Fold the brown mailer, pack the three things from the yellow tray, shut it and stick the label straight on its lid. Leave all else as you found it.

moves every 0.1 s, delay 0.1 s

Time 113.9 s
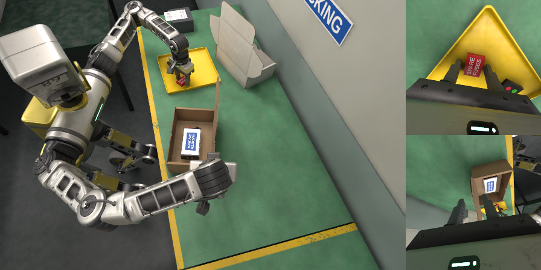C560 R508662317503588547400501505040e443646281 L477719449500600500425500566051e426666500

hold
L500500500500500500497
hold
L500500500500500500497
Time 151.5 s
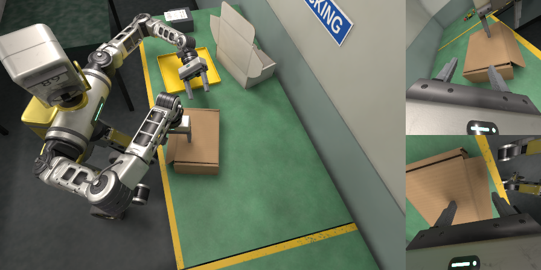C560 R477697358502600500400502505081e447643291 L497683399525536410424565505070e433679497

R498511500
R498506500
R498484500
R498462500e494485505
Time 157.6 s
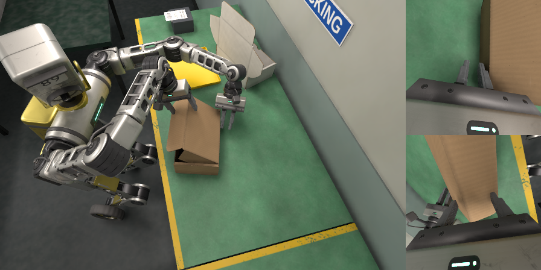C560 R485680378533595499406533505075e445631310 L524707377488582444402500521020e472671449

R512510499500500502495
R509507499
R507505499
hold
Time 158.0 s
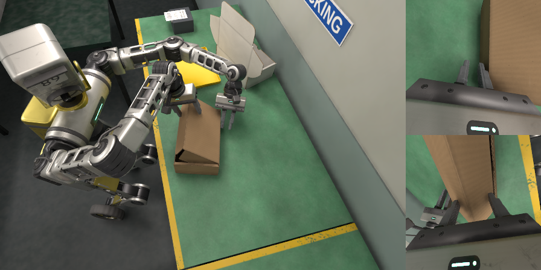C560 R490684378530595499405530505066e448634311 L524707377488582444402500521020e472671449

R502501500
hold
hold
R499505500499501497492
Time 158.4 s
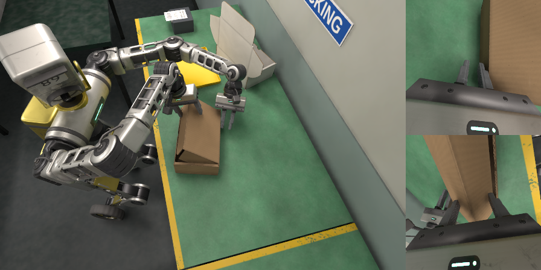C560 R490684378530595499405530505066e448634311 L524707377488582444402500521020e472671449

R496510500499501493500
R494514500499500490500
R495516500499500488500
R496515500500500490500
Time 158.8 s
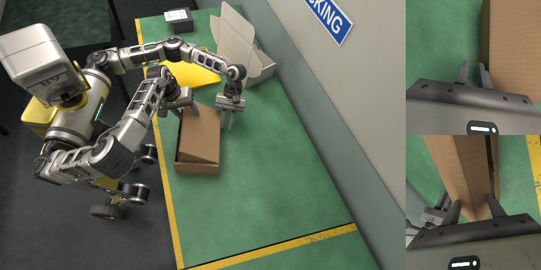C560 R488688378541591498409541505058e447633310 L524707377488582444402500521020e472671449

R498512500500500493500e497495501
R499508500
hold
hold
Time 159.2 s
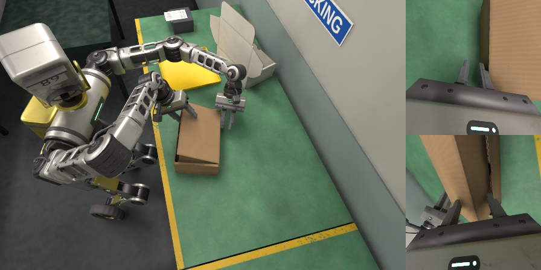C560 R487692378550587498413550505058e446631310 L524707377488582444402500521020e472671449

R501501500500500500500
hold
hold
R498503500501500515500
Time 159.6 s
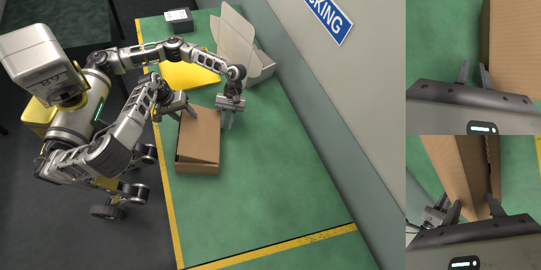C560 R487692378550586498414550505058e446631310 L524707377488582444402500521020e472671449

R494505500501500528510
R492508500502500530500
R490511501502500526512
R490511501501500520500
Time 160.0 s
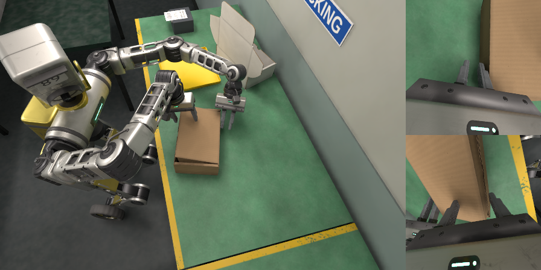C560 R485695378517599499402517506080e450638310 L524707377488582444402500521020e472671449

R491510501501500514500 L500497501501500500500
R494509501501500508500 L503483504502498500500
R497509501 L504469508503496499500
R499506501 L496465512505495499500
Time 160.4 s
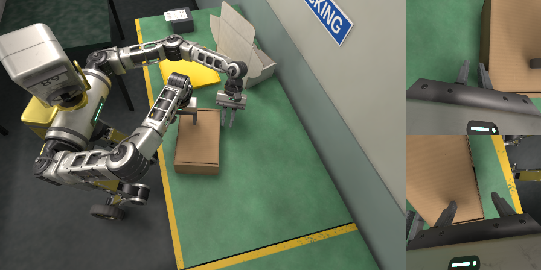C560 R482699378500600501400500506080e454644312 L525702378489583445402500519020e472669449

R499503500 L487469514505494499500
R499492500e497494501 L476477514505495499500
R500480498 L468483514505497500500
R502473491 L465485513504497500500
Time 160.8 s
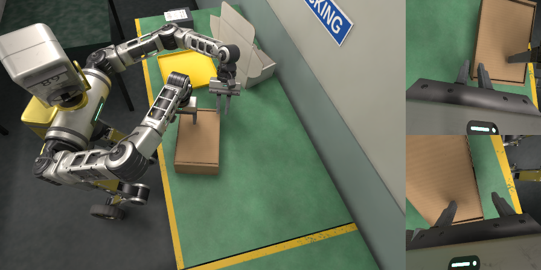C560 R482696378500600500400500506080e453643312 L517690384495587451401500511020e468661456

R503474484 L465486513504497500500
R504477481 L464486513504497500500
R504480482 L466487512504497500500
R502488488 L479493507e491492511
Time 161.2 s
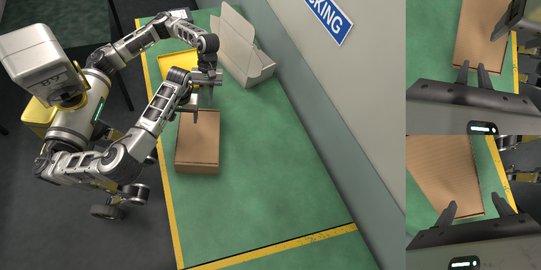C560 R483686372499600501400499506080e451640308 L501684390498590456400501506020e462657467

R501496495 L494498502501500501500
R501500500 L500500500
hold
L499501504500497500500
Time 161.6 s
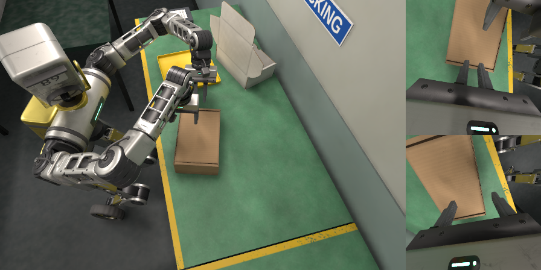C560 R483684370499600501400499506080e450639306 L498682391498591458400500505020e459655470

L492501526501482501500
L484501550501465502500
L480501561501457502500
L480502562502456502500
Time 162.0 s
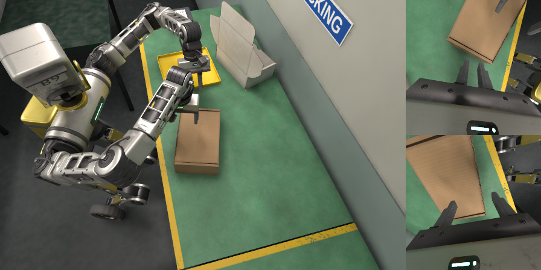C560 R483684370499600501400499506080e450639306 L493683406511591460405499470020e451656481

L480501563502457502500
L479501564501456502500
L478502564501456502500
L478502564502456503500
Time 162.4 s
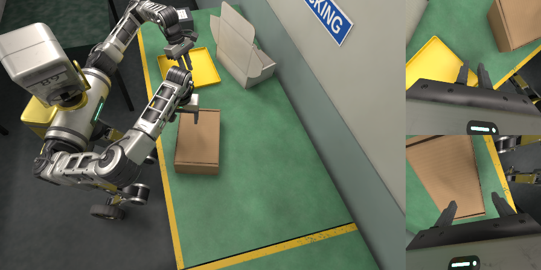C560 R483684370499600501400499506080e450639306 L484683434531592476444497417020e430662497

L478501565500457502500
L477502565498459501500
L477503564495461499500
L478503562492462497500e460534503
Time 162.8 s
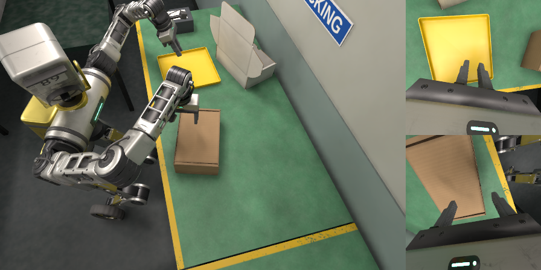C560 R483684370499600501400499506080e450639306 L474685462538592496504494400020e412672504

L478504562489465494500e457537499
L479506561486467491500e450531494
L479506561484469489500e441522489
L479505561483470487500e445521485
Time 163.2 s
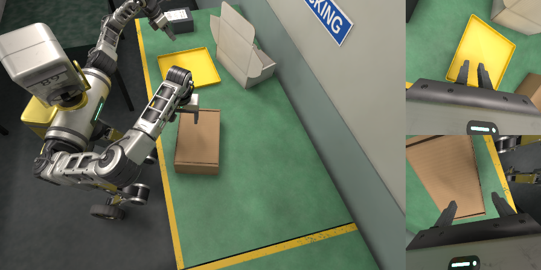C560 R483684370499600501400499506080e450639306 L465687488549587501551472419020e392687504

L479505561483471485500e457525482
L479505561483471484500e468528481
L479505561482471484500e479525483
L479506561482471484500e486522485
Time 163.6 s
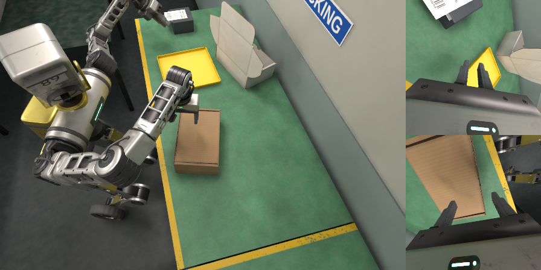C560 R483683370499600501400499506080e450639306 L455689515566575504569441459020e372698497

L479506561482472484500e496522489
L480506559483473485500e502519492
L485504545487479488500e503511496
L491502528492487493500
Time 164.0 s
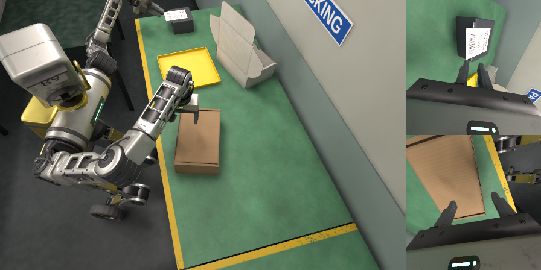C560 R483683370499600501400499506080e450639306 L446692541578560516560420505020e369707492

L496501513497493497500
hold
L500499500
hold
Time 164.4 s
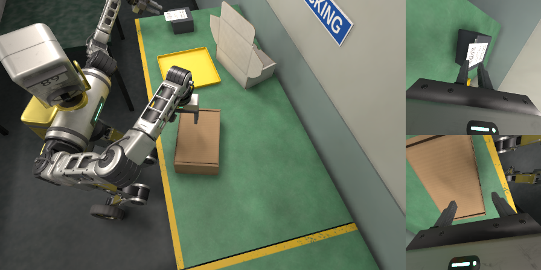C560 R483684370499600501400499506080e450639306 L445692546579557521556418514020e369708491

L502502500501501498500
L510514502503501487500
L517525503505500477500
L520521504505499482500e513536480
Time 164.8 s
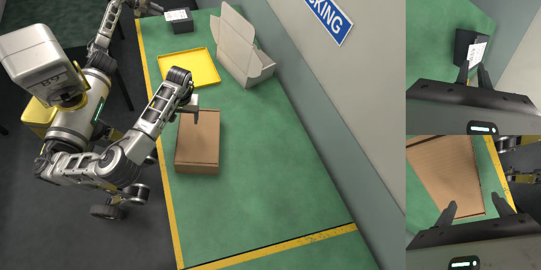C560 R483684369499600501400499506080e450639306 L446694547584550521549414512020e369712489

L518509504503500492500
L511502502
L503501501500500500480
L500499500
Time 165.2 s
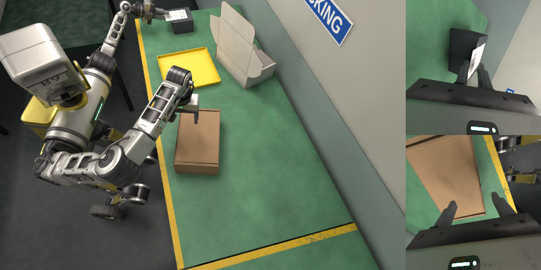C560 R483684370499600501400499506080e450639306 L454700548591534523533406508020e374722484

L500497500
hold
hold
hold
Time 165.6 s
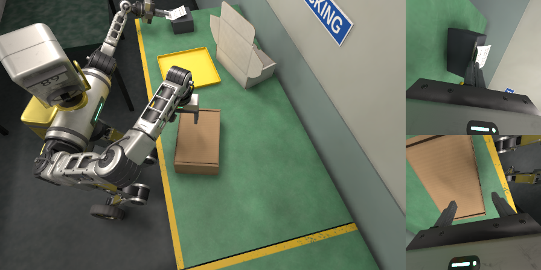C560 R483684370499600501400499506080e450639306 L454699548591534524533406508000e374721484

hold
R501501496501500500460 L493477497
R503501493503500500460 L488454491500502501500e498480514
R504501491504500499460 L495452473500507502500e500481514
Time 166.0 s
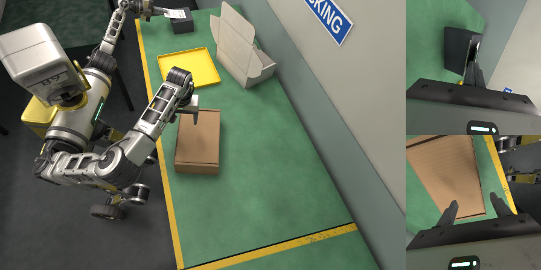C560 R484684369499600502400499506059e450639305 L452692548591534523533406508000e373720485

R504502491504500499483 L506467457500512504500e500486510
R503502491504500500500 L514481447501516505500e501491507
R504501492504499500500 L518489441501518505500e503494505
R504501492504499500500 L518494439501519505500e504495505
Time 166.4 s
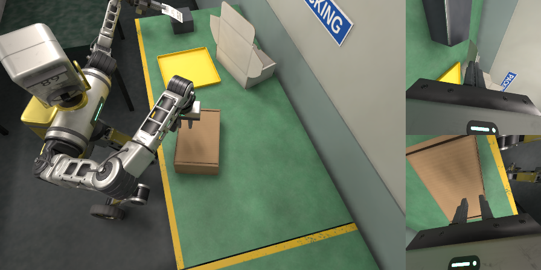C560 R485684365500600508400500506026e449641299 L455679528592540506540408500000e373713490

R503501491504500500500 L518495438501519505500e506493507
R503502491503500500500e496502489 L518494439501519505500e509491509
R504502492503500500500 L518494439501519505500e512488511
R504501492504500500500 L518495439501519505500e515486512
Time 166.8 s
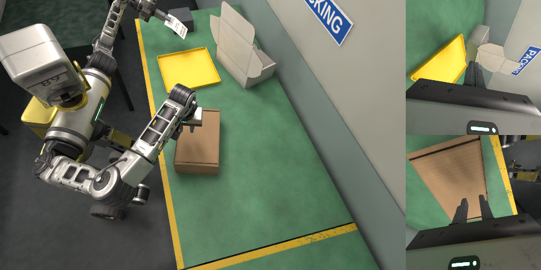C560 R487685361500599513400500505026e448643294 L463677501586547481545412486000e376710493

R504501491504500500500 L517494439501519505500e518483513
R504501491504500500500 L517493440501518505500e521479514
R504502491504500500500 L517494440500518505500e523476514
R503502491504500500500 L516496440500519504500e524475513
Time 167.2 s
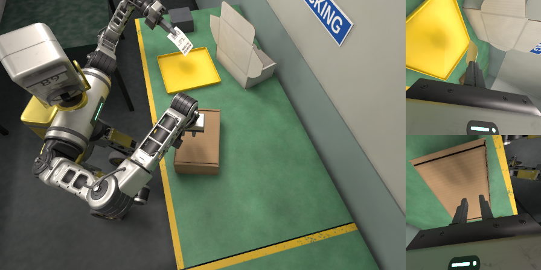C560 R489686357500598520400499505026e447645290 L470674474574554460546416472000e383702499

R503501492503500500500 L516497440499519503500e524475512
R504501492503500499500 L516499440497518501500e524476509
R504501491504500499500 L517501440496518499500e526476506
R503501491504500500500 L517502440495519498500e527475505
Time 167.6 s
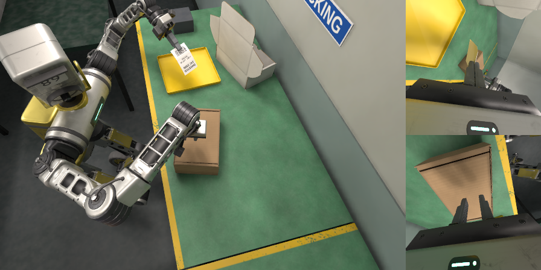C560 R490686353501597525400500505026e446647285 L477674448558555440540417462000e394691504

R504502491504500500500 L516502440495519497500
R504502491504500500500 L516503441495518497500
R503501491504500500500 L516503441494518497500
R504501492504500500500 L517503442494518497500
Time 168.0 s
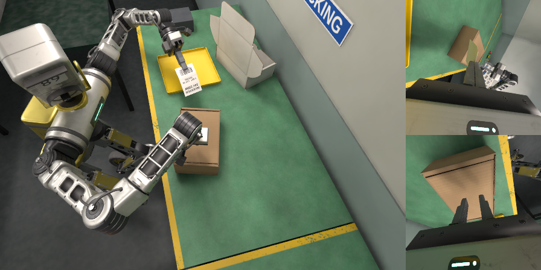C560 R492687349501595531400499505026e444650281 L484675421539549422526413458000e408678505

R504501492503500500500 L517503442494518497500
R504501491503500500500 L517503442494518497500e552468477
R503501491504500500500 L517502442495518496500e554476471
R504502491504500500500 L517502443495518496500
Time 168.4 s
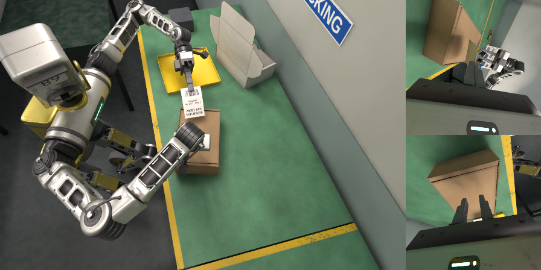C560 R493687346501593536400499505026e443652277 L491677395517542411512409460000e429663498

R504502492504500500500 L516503445494517497500
R504501492504500500500 L513502459495513498500
R503500492503500500500 L508500474497508498500
R502500495502500499500 L504499488498503498500
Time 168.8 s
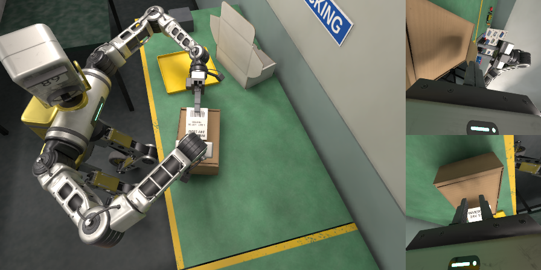C560 R495688342501591541400499505026e441655274 L496678374497535407500406465000e451661483

L502499497
R500500500
hold
hold
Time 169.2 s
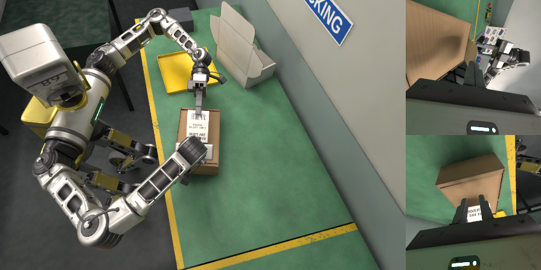C560 R495688341502590543400500505026e441656273 L497678372496534406499406466000e454662480

hold
hold
L501500501
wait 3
L501514501
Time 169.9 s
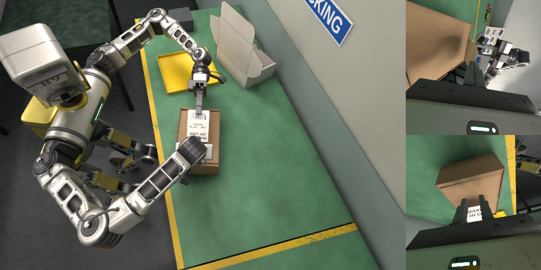C560 R495688341502591542400500505026e441656273 L497678373496534406499406466000e454662480

R500501502 L501527502500501500500
R501503511 L501529503
R502506521 L501524504
R502508525e510498513 L501521505
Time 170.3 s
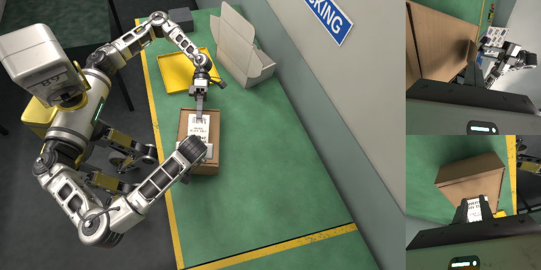C560 R496688343502590543400500505026e442656274 L498687373495534406498406466000e454666481

R502509524e509497513 L500519506
R501511519 L500514505
R500514513 L500508503
R500517506 L500503501
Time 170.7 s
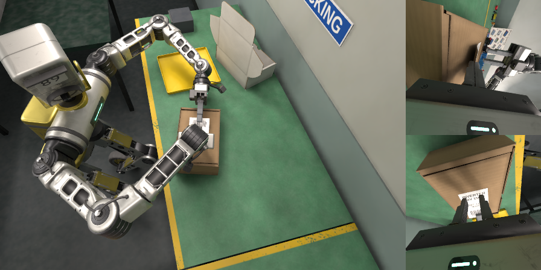C560 R496693353502591542400500505026e446656279 L498695376495534406498406466000e453670482

R500516502
R500510500
hold
hold
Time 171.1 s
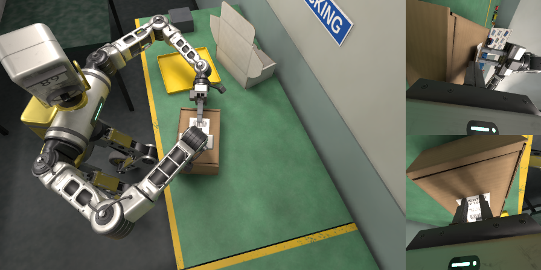C560 R496697355502590543400500505026e446658279 L498695376495534406498406466000e453671482

hold
L500500500500500501510
L500500500500500501508
hold
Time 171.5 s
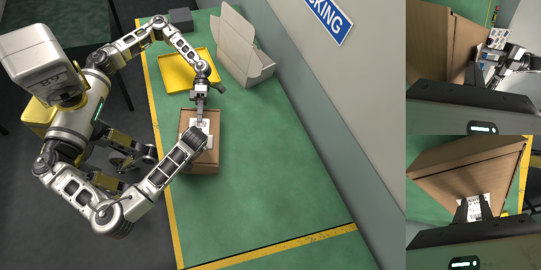C560 R496697355503590543400501505026e446658279 L498695376496534406498406466006e453671482

L500501501
L500500504
L501497521
L503494538
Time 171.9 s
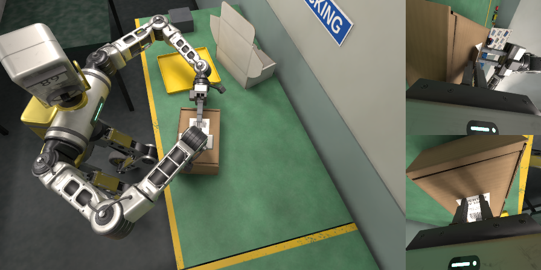C560 R496697355503590543400501505026e446658279 L497695377495534406499406466006e453671482

L504494547e477499520
L503500546e479500517
L502512532
L501523516
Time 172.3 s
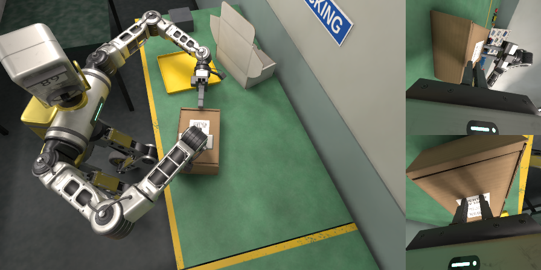C560 R496697355503590543400501505026e446658279 L499694395495534406499406466006e444671490

L501525502
R500504502 L500521494
R500504513 L500512494
R501504526
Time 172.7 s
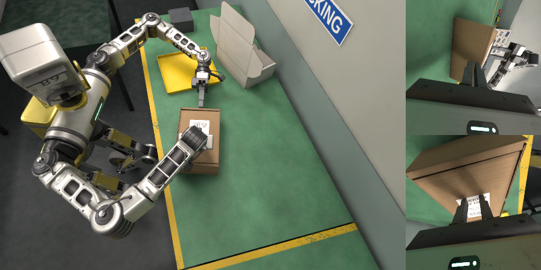C560 R496697355503590543400501505026e446658279 L499703398495534406499406466006e443674491

R501504535
R499504542e514497527
R501504537e512496526
R500504537e512499527
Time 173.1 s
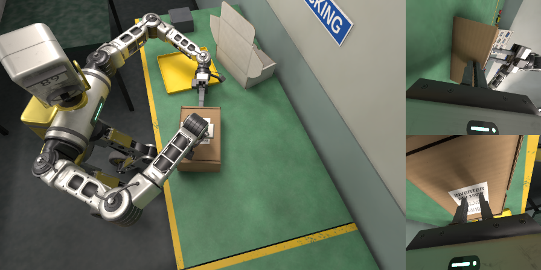C560 R497697366503591541400501506026e451657288 L499704399496534406499406466006e443675491

R501504536e511501527
R500504533e510502526
R500504522e506502516
R499504510
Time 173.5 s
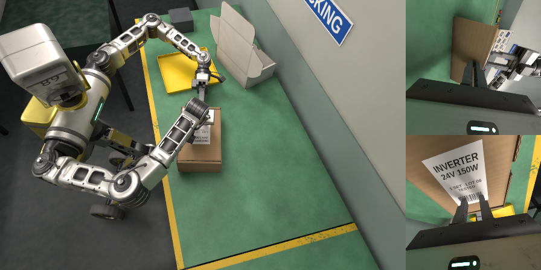C560 R498697380503591541400501506026e455655299 L499704398495534406499406466006e443675491

hold
hold
R499481489500499501540 L498487511
R499460473499499501540 L497472524
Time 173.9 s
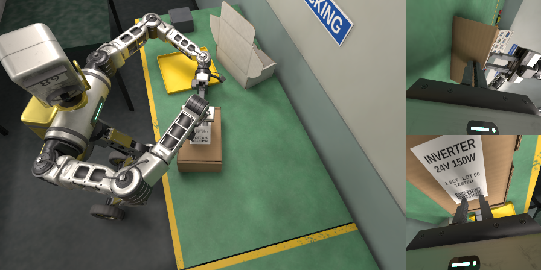C560 R498697382502591542400500505026e455655300 L499704399495534406499406466006e443675491

R499456455496500500540e485479480 L494461525
R497468445493500501517e483481477 L492458519500500500534
R498473440491500501500e483486476 L491456516
R498475441491500501500e484488479 L491458514500500500540
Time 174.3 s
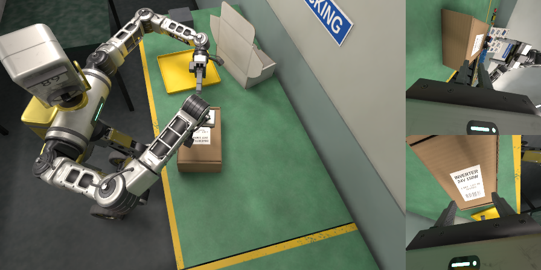C560 R497680361501594535400500505080e450648292 L496686409496534406499406466036e437671495

R498482455493500501500 L493468510500501500540
R498489472496500500500 L496481506
R500495487498500500500 L499491503500500500500
hold
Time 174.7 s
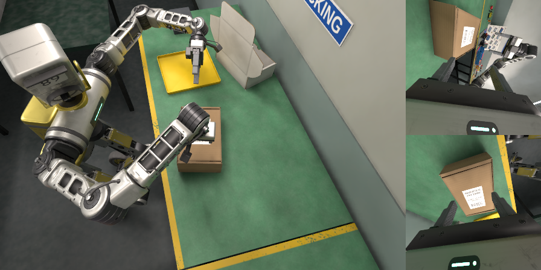C560 R496673344501596527400500505080e444644285 L493674412495534406499406466080e433668497

L500500500
hold
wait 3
L500501500
hold
